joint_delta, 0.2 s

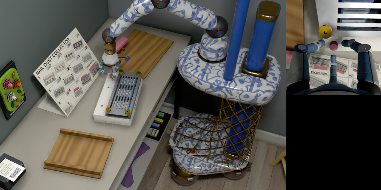R joints -30 51 -6 86 7 42 -52, 547 229 84, 2 0 -100, 30 96 1, 51, tips 0 -33 146, 29 17 146, -29 17 147. Torso joints 581. Base. Camera -219 1583 1462, 28 -65 -71, -92 -39 -1

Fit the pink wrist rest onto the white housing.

R510483480498509524537529t500486500i514508500m487507500
